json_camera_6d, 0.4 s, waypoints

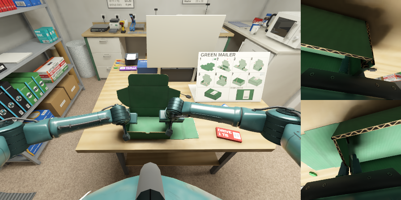R 97 117 673, 0 43 90, -100 -1 1, 12. L -115 110 676, 2 26 97, -100 -1 2, 14. Base. Head 0 43. Camera 561, 0 -73 -68
{"right": {"position": [0.097, 0.117, 0.673], "rotation": [-0.014, 0.903, -0.430, -1.000, -0.012, 0.006], "gripper": 0.012}, "left": {"position": [-0.115, 0.110, 0.676], "rotation": [-0.016, 0.966, -0.257, -1.000, -0.010, 0.024], "gripper": 0.014}, "base": [0.000, 0.000, 0.000], "head": [0.000, 0.749]}

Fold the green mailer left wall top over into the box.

{"right": {"position": [0.097, 0.121, 0.674], "rotation": [-0.010, 0.895, -0.445, -1.000, -0.006, 0.012], "gripper": 0.020}, "left": {"position": [-0.117, 0.118, 0.685], "rotation": [-0.016, 0.969, -0.246, -1.000, -0.012, 0.016], "gripper": 0.014}, "base": [0.000, 0.000, 0.000], "head": [-0.001, 0.749]}
